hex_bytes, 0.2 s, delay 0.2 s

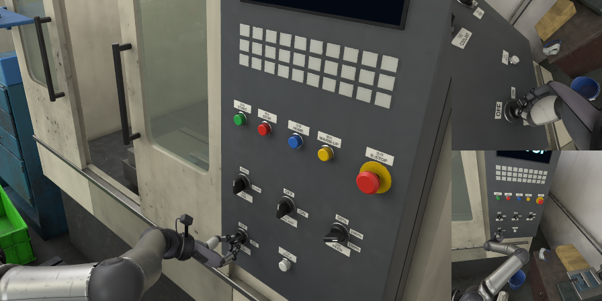R 22 717 859, 71 1 70, 55 62 -56, 4, tips 15 32 104, 18 49 105, 3 48 105, -11 44 103. Camera 1777, 0 47 88, 100 0 0

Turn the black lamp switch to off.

7FE8048038047F4531FFF800800800800800800800800800800800800
